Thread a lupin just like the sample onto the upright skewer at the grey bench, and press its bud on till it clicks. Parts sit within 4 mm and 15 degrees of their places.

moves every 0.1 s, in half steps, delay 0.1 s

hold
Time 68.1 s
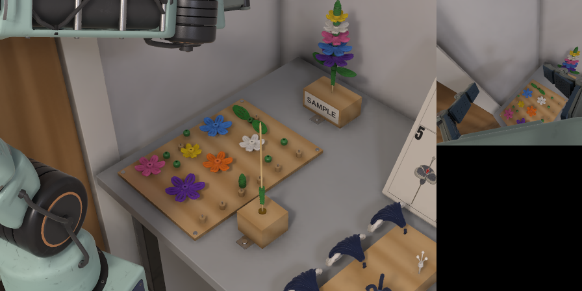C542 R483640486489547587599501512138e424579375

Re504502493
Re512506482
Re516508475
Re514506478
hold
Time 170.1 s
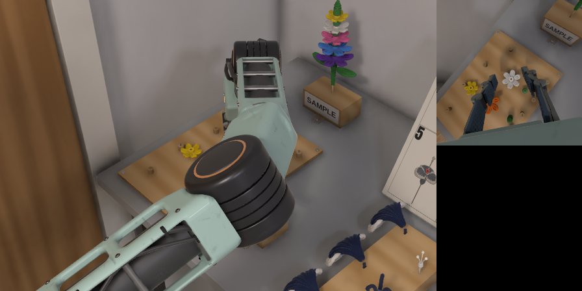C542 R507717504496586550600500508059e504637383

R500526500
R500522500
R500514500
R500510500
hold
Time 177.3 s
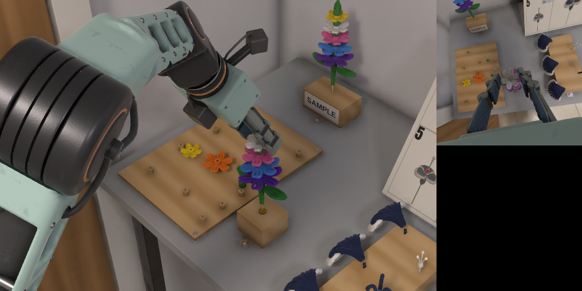C542 R509679456535586536572499431042e472584350

hold
hold
R500500500500500500519
hold
hold
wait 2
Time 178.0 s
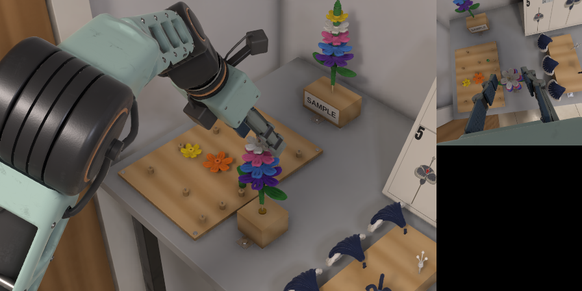C542 R509679456535586536572499431061e472584351

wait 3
R498498499
hold
R495490497
R492472495500502500500
R503464514501506498500
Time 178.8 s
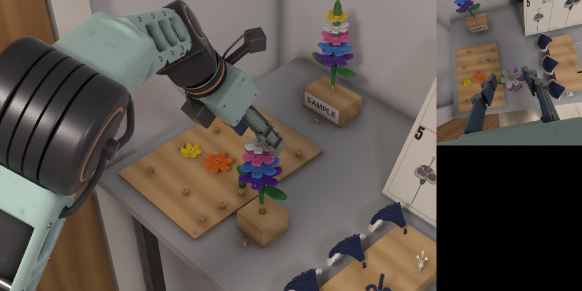C542 R508678455535586536572500431061e471583350

R526472552501508498500
R536502581501508498500
R530536586501508498500
R515560576504510498500
R506576568505510496500
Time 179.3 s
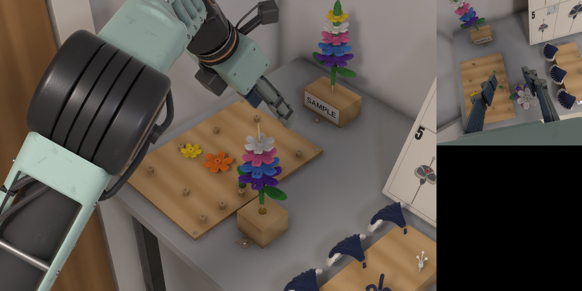C542 R514678471539586534567499426061e478590362

R502584563505510496500e519552577
R497586560502510497500
R495586556502508497500
R491586558505508496500
R490578553505508496500
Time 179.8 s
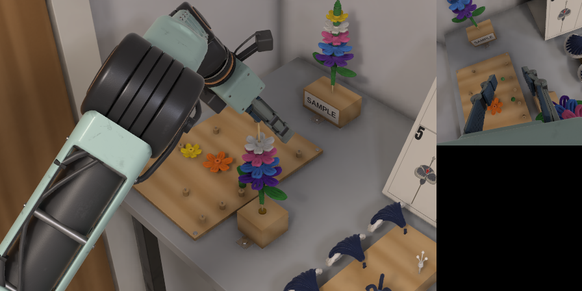C542 R514701488544584531560499420061e482605383

R490566541504506498500
R493550529
R497534515
R498520506
R500510500
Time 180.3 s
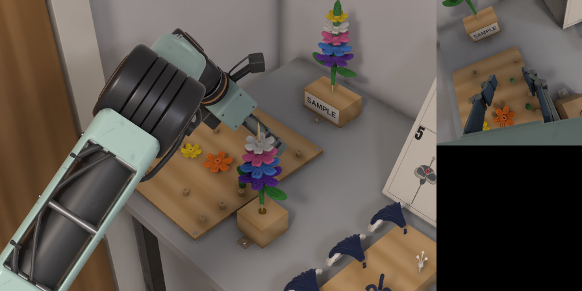C542 R512715496546583531556500417061e481617396

hold
R500500500500502500500
hold
R500500500500500500500
R500502500500500500460
R501506498500500500460
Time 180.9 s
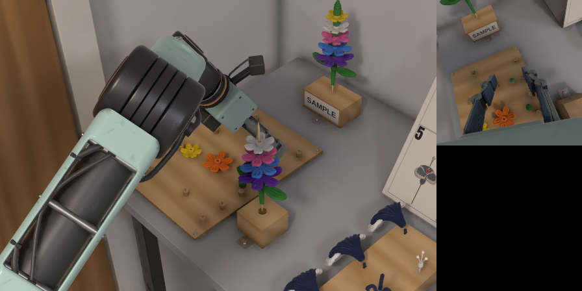C542 R512716496546583531556500417061e481617397

R501516498500500500460
R503526499500500500466
R499530502
R499530502
R500524500
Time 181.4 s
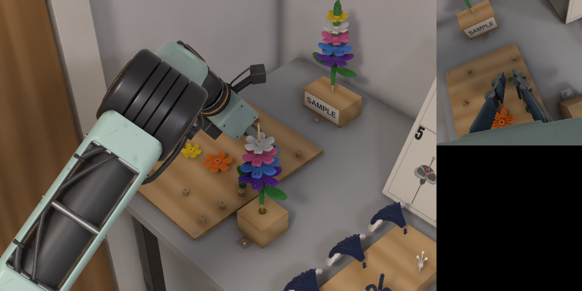C542 R513721496546583531556500417019e482619398

R501514498
R500506500
hold
hold
hold
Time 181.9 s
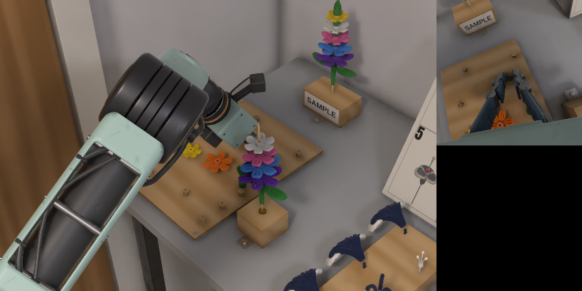C542 R513725496546583531556500417019e482621399

R500500500500500500481
hold
hold
hold
R500498500
R500486500
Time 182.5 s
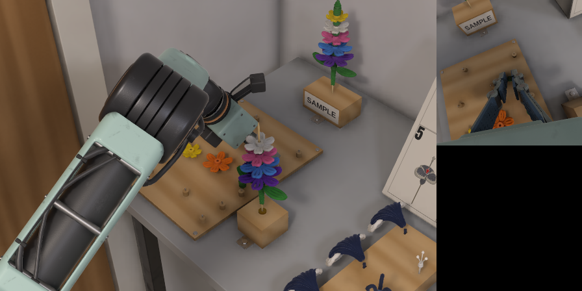C542 R513725496546583531556500417012e482621399

R499470497
R497446493500498500500
R494424487500496500500
R486412470500494500500e500440448
R479410455499492502500
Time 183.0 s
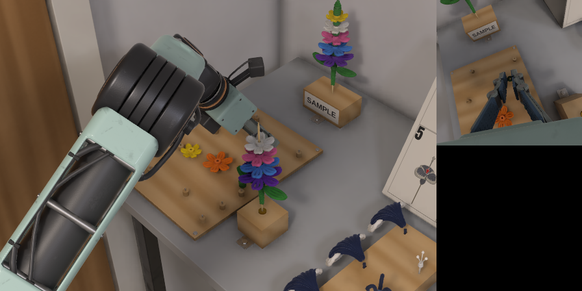C542 R512714495546583532557500418012e481614395

R474412445497490501500
R473416439497490501500
R472418437499492502500
R475416436499492502500
R478418435497490501500
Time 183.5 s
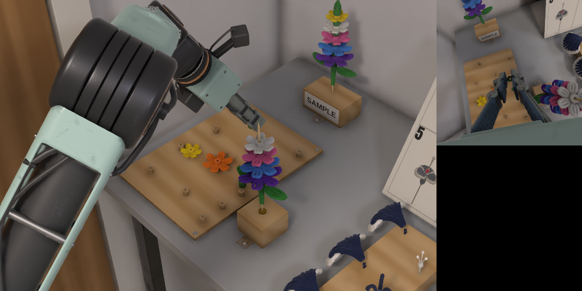C542 R505690480543583536564500423012e477595375

R480420435497490501500
R486422429497492501500
R497428424497492501500e446458415
R510452433499494502500e457472430
R524478444499496502500
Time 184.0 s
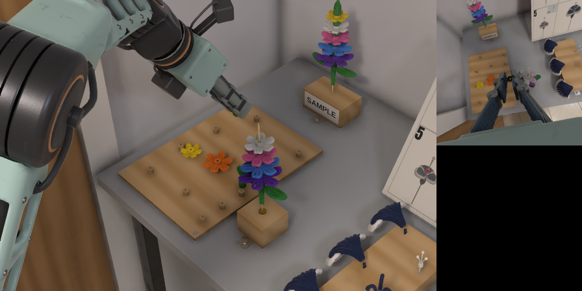C542 R501668461540583539571499429012e463580352

R526494464
R521502478
R512504489
hold
hold
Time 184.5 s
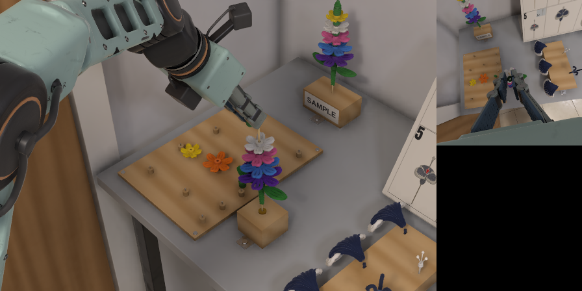C542 R506665452539583540572500431012e459577344

hold
R502500501
R504500505
R505500508
R506502509500498500500
R506502509
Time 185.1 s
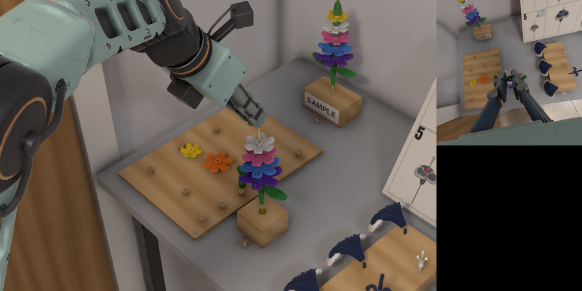C542 R507665453539583540572499431012e460578344

R506500509
R505500510
R505500510
R506502509
R504504505
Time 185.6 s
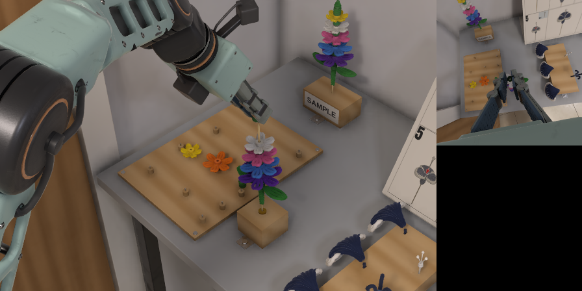C542 R508666455539583540572499431012e463579346

R502506501
R500506500
R500508500
R500510500
R500510500
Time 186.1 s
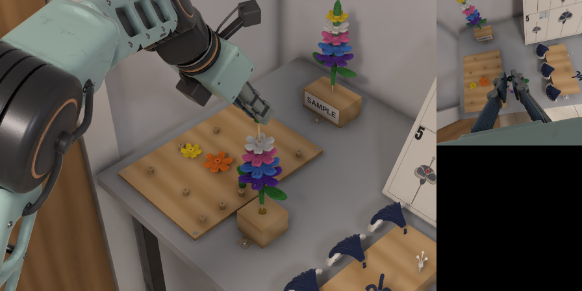C542 R509667456539583540572499431012e464580347

hold
R498502499
hold
R500500500
R500504500
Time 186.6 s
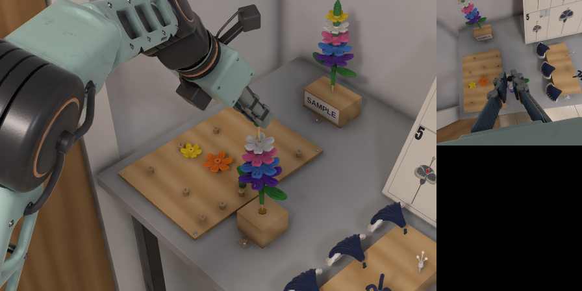C542 R509669456539583540572499431012e464580347

R502520501
R503536499
R503536499
R500524500
R500510500
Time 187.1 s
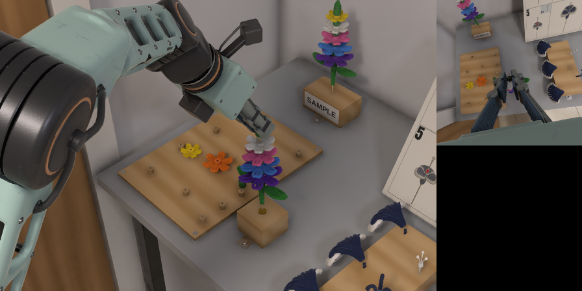C542 R509675456539583540572499431012e466581349

hold
hold
hold
hold
R500500500500500500538
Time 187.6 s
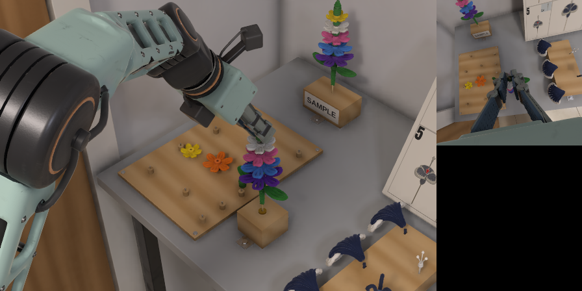C542 R509676456539583540572499431012e467581350

hold
hold
hold
hold
hold
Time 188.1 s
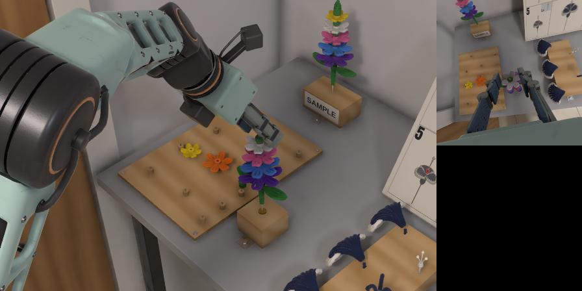C542 R509676456539583540572499431049e467581350

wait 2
R498500499
hold
R495498497500498500500
R481490485500490500500
R463484476500482500500
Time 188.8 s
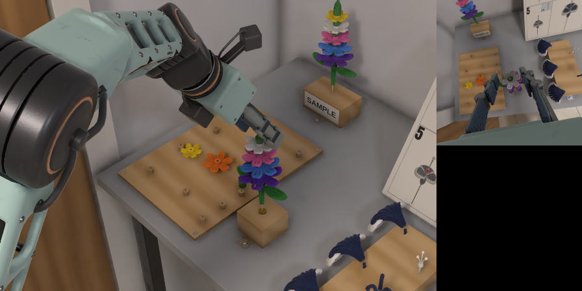C542 R509676456538583540573499432051e466581349

R444488480500474500500
R432498494499466502500
R435510515499462502500
R445522533499460502500
R456530543499460502500
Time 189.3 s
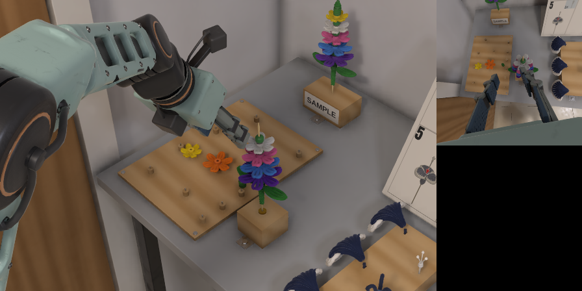C542 R494674453527583549588499453050e462578341

R463530545500462500500
R471530545500462500500
R475532546502462501500
R481534545501462503500
R481532545500462500500
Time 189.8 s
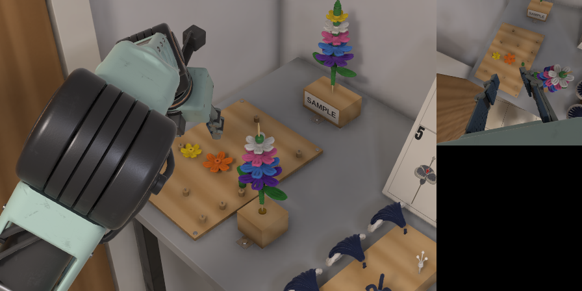C542 R485683465508584554599499487050e482589346

R482532546500462500500
R485532545502464501500
R489532546502464501500
R488534547500462500500
R488534547500462500500
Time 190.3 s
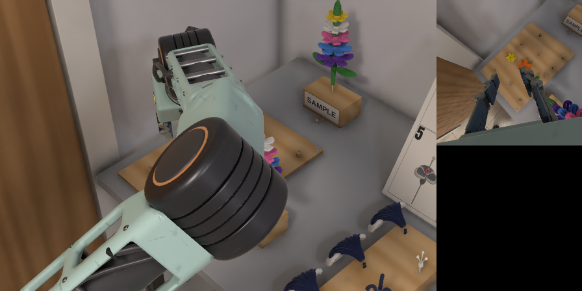C542 R480692478488584553597500523050e502610356

R493536548502462501500
R495538549503462499500
R495542552501464498500
R496546554500464500500
R498548554500464500500
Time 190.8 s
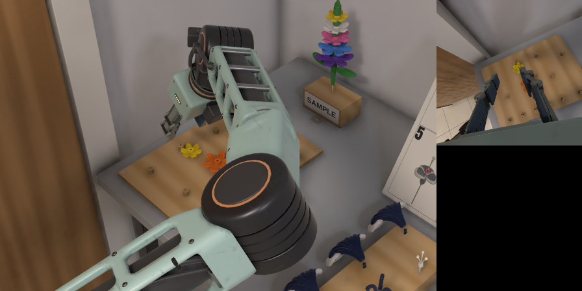C542 R478702491469584545583500556050e509634372

R500546548501468498500
R498540539503476499500
R500534526503484499500
R500526514501490498500
R501512506
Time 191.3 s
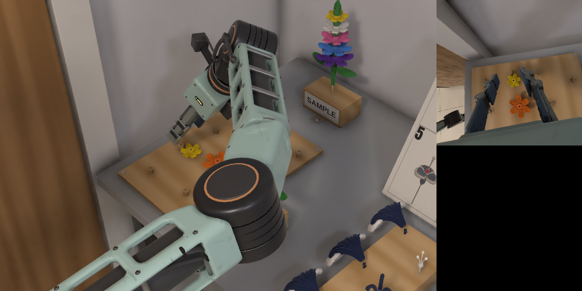C542 R478714503458583535565501576050e503651390

R501504503
hold
R500500500500500500500
hold
hold
R501504498
